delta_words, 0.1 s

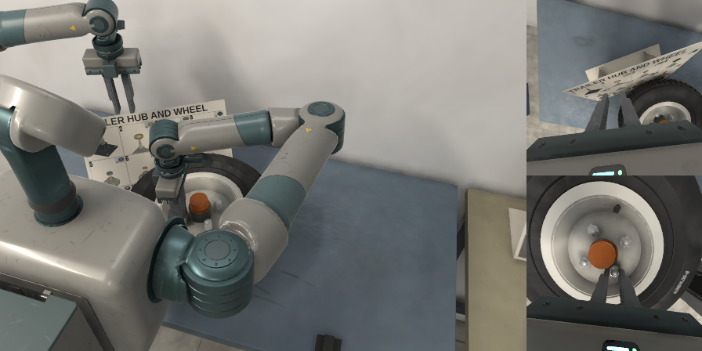R -207 930 753, 0 100 0, -11 0 -99, 21. L -365 764 986, 0 100 0, 100 0 6, 27. Base. Camera 1086, 0 72 69, 100 -1 0

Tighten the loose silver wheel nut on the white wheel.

R near 1 tipaway 0 open 10 L right 0 B500500500
